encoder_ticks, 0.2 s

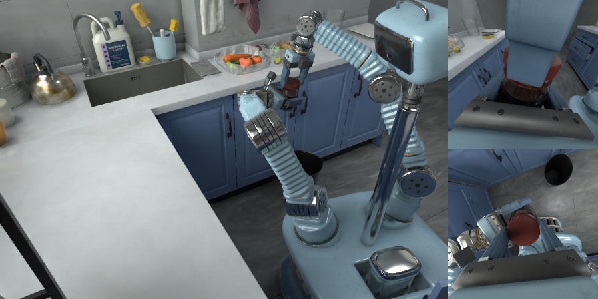R joints -57 38 -8 41 -10 104 -139, 418 123 140, 15 14 -98, 11 -99 -12, 63. L joints -38 -9 -38 119 -121 -58 -116, 435 109 72, 32 -92 -22, -94 -28 -19, 73. Torso joints 247. Camera -644 609 695, 79 -16 -60, -23 -97 -5
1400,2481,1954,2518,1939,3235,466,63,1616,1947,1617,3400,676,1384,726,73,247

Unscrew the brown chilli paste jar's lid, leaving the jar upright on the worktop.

1400,2478,1954,2528,1939,3228,467,82,1616,1946,1618,3399,675,1384,728,64,247
